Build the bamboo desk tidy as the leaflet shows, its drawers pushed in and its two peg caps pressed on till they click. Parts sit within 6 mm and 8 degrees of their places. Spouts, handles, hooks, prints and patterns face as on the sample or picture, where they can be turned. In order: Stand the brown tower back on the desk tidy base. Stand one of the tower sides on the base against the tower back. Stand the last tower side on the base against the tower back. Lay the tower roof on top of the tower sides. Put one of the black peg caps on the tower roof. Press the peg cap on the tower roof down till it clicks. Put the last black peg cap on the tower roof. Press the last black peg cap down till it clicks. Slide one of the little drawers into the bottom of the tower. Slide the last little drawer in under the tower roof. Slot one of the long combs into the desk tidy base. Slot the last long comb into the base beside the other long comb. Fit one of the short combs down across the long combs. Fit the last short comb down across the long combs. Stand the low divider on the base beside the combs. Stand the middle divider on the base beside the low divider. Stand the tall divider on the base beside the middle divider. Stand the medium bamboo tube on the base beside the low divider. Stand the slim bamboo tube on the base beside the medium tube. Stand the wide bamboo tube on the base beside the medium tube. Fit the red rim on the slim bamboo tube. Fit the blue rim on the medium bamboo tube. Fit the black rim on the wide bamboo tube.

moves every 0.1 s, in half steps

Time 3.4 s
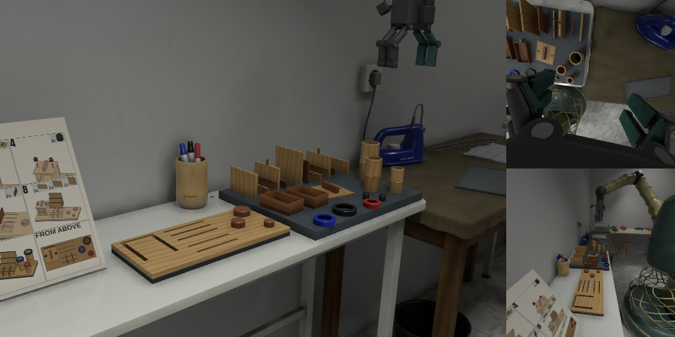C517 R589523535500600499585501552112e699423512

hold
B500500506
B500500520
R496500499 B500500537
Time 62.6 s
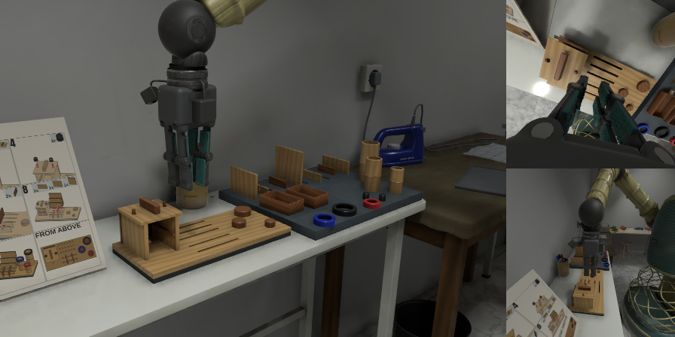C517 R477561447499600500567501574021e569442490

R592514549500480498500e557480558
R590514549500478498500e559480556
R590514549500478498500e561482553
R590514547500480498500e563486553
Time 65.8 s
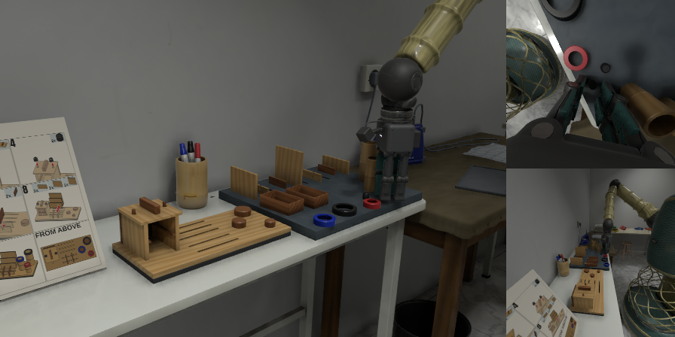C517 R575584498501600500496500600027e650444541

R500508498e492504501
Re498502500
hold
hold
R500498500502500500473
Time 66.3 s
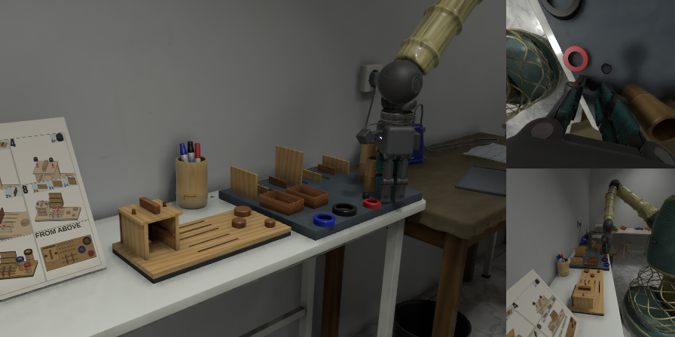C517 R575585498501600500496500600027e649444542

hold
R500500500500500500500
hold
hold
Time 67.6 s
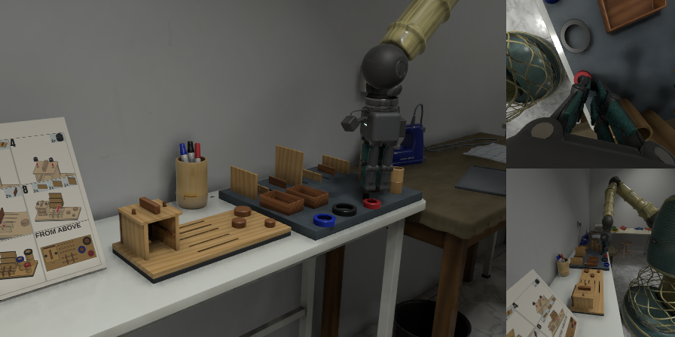C517 R563577492502600501489499599012e643440538

R407482449498486500500e408496478
R407482449498486502500e414500477
R405484450498484502500e415504474
R405484450500484502500e417508474
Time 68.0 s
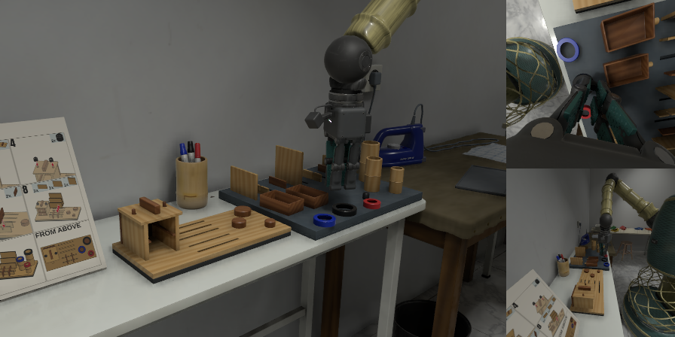C517 R543573481501600501478500597012e623440532

R405482450500484502500e419510472
R407484449498484500500e421512472
R405484450498486500500e422514469
R405484450498486502500e426516469
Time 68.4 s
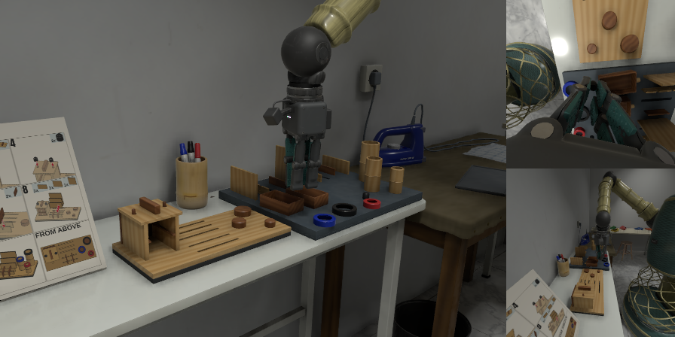C517 R522569470501600500467500594012e605442526

R407482449500484502500e428516466
R407482449500484502500e428520464
R405484450500486502500e429522462
R405484450498486502500e431524462
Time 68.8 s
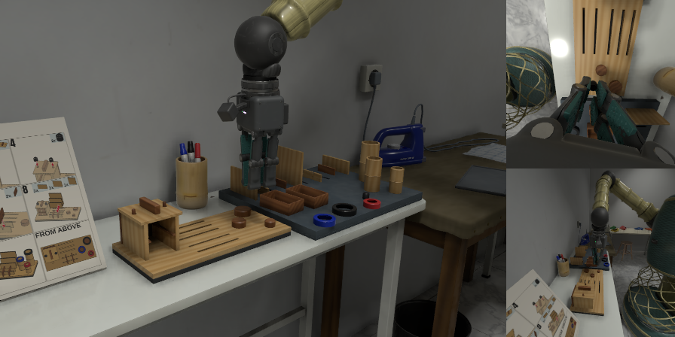C517 R502566459501600500456500590012e589447518

R407482449498484502500e433524460
R407482449500484502500e435526457
R408484451500484502500e434528453
R407484449500486502500e436530451
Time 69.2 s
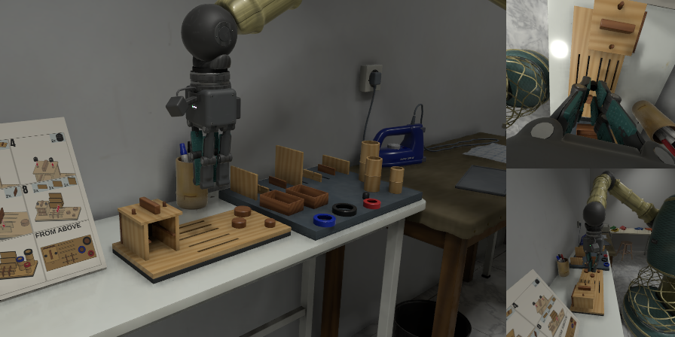C517 R481562448501600500446500584012e574453508

R405482450500486502500
R408486451500484502500
R418496456498486502500e444536452
R434506464498490502500e454538461
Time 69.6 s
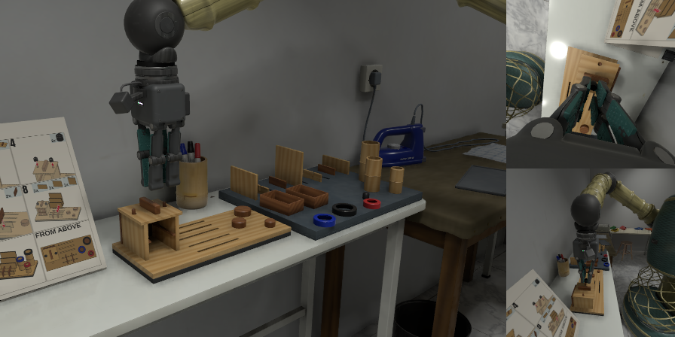C517 R463560438501600499437501578012e561460497

R459518480500494502500e468530475
R480522491500496502500
R494514499
hold
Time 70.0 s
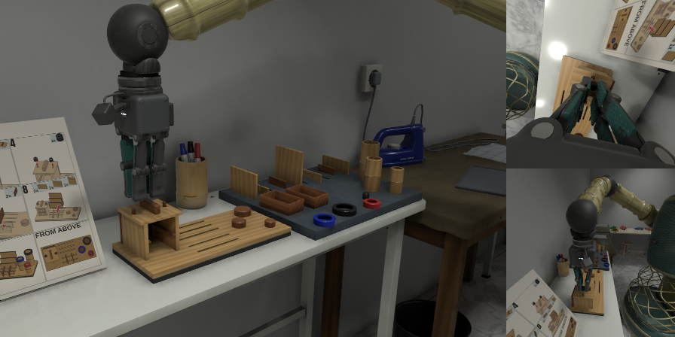C517 R458563436500600499435500576012e556465493

hold
hold
hold
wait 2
R509500507
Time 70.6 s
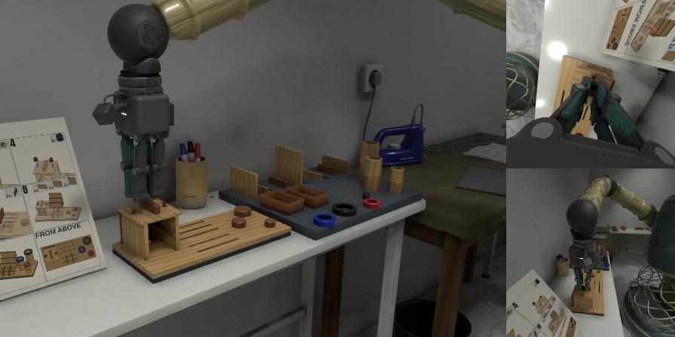C517 R459563436500600499435500576012e556465493

R521500517
R533500527
R540502534500502500500
R535508529e523494531
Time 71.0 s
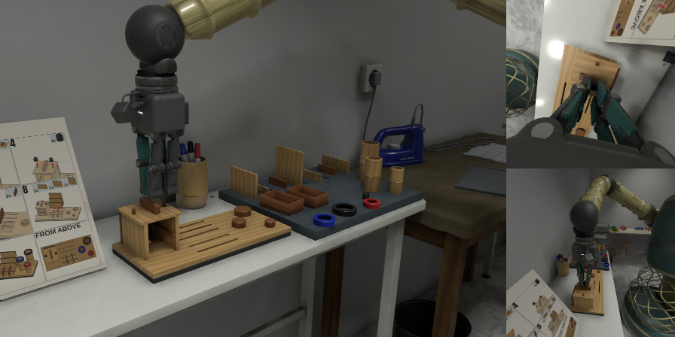C517 R465564442499600500436500577012e561461498

R523512521
R512516510
R503514504
R502508500
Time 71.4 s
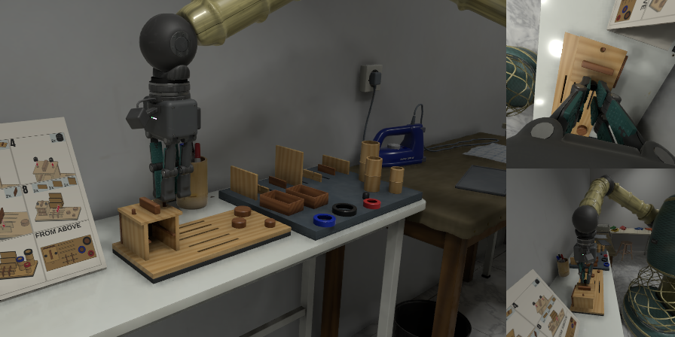C517 R468567444500600500436500577012e563462502

R502504500
R502504500
R500506500
R500510500
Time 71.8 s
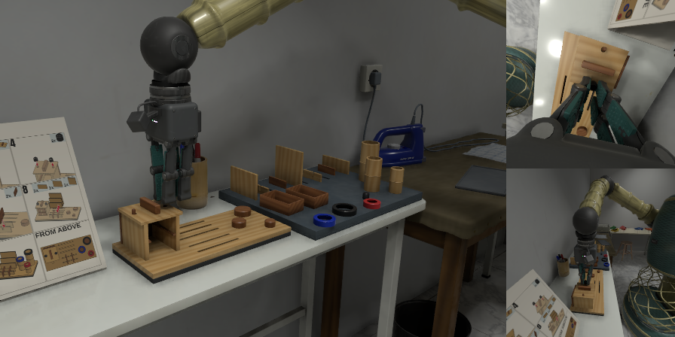C517 R468568444500600500436500577012e563462502

R500510500
R500506500
hold
hold
R500504500502500500510
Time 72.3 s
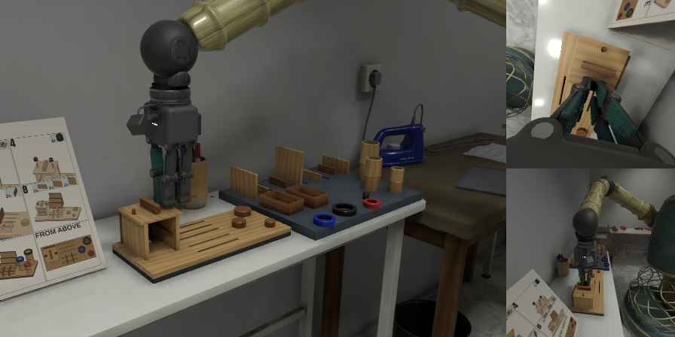C517 R468569444499600499436500577012e563463502

R500504500502500500508
hold
hold
hold
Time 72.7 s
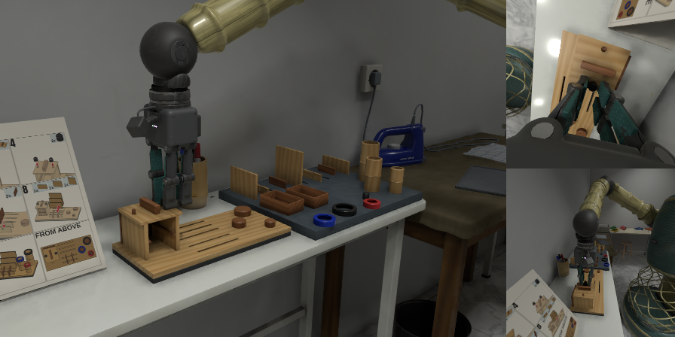C517 R468569444500600500436500577021e562463501

hold
R500490500
R500482500
R500478500
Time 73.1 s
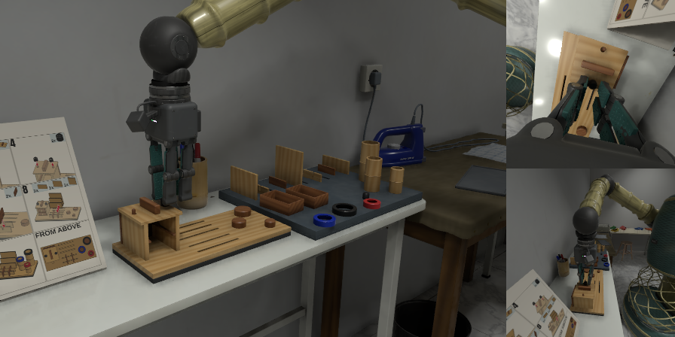C517 R468567444500600500436500577021e563461501

R500480500e505498505
R500488500e503502506
R500496500e500502502
Re500500498
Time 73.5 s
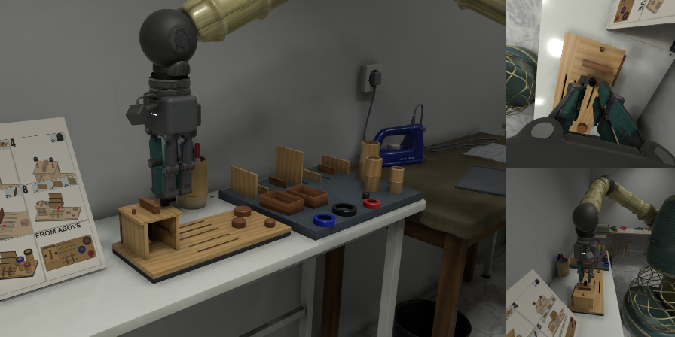C517 R468565445500600500436500577021e564461502

hold
R500500500500500498479
hold
hold
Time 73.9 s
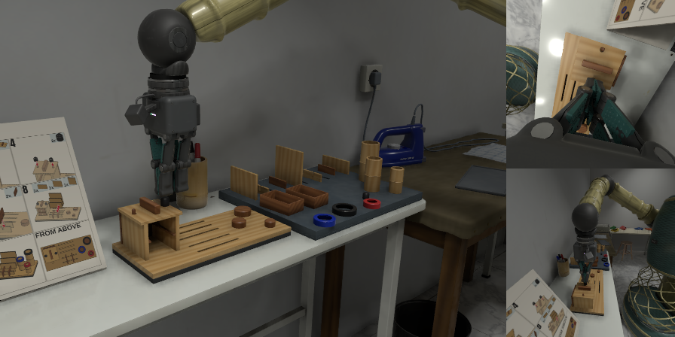C517 R468565445501600500436500577000e563461501

hold
hold
hold
R500502500
R500508500
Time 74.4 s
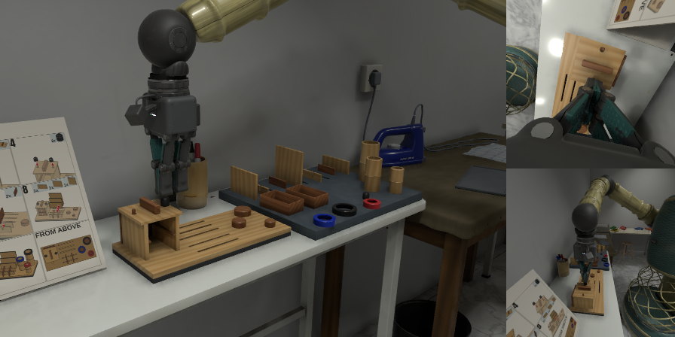C517 R468565445500600500436500577000e563461501

R500514498
R500518498
R502522500
R502532502500500500500
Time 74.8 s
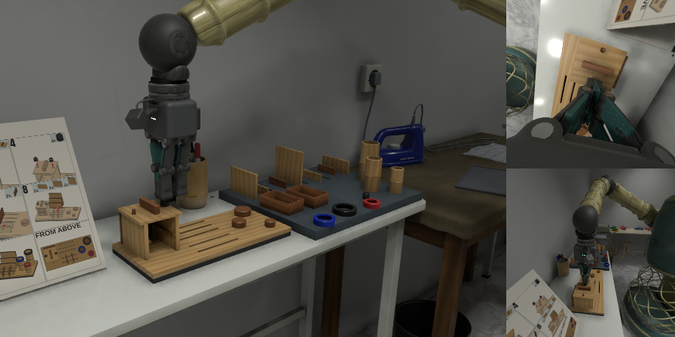C517 R468566444499600500436500577000e563462501

R502542502
R502548500
R502556502
R502558502
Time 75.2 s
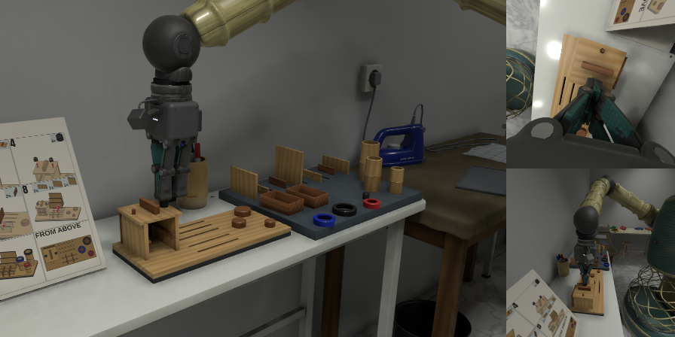C517 R468567444497600499436499577000e563462502

R502560502
hold
hold
R502544502e485522496
R502528502
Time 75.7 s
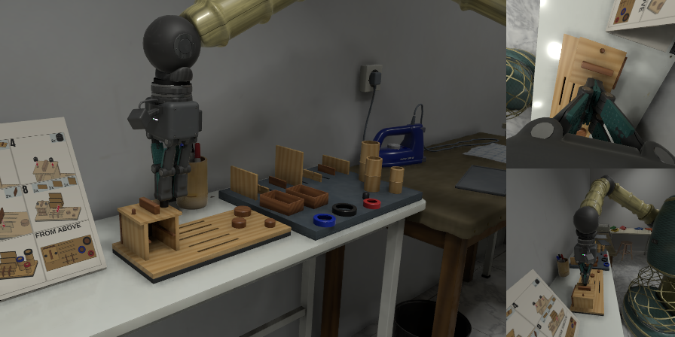C517 R468567444497600499436499577000e563462502

R502510500
R502494500
R502492500
hold
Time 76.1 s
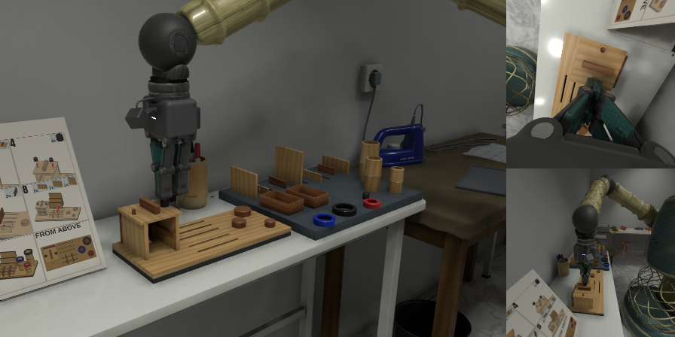C517 R468566444500600500436500577000e563461501

R500498500
hold
R500498500500500500528
R500488500
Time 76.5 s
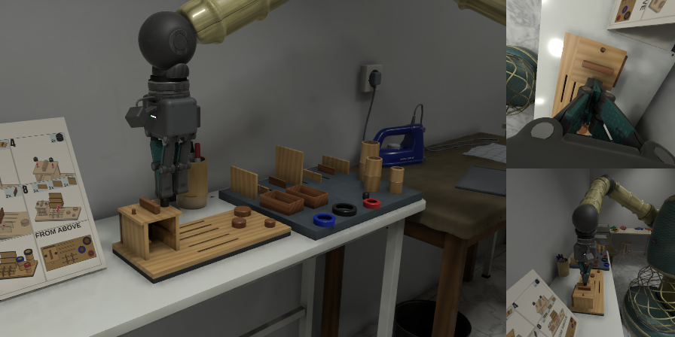C517 R468565444500600500436500577000e563461501

R505478503500502500500
R520476511500508500500e521484515
R538482523500516500500
R556496536500526500500
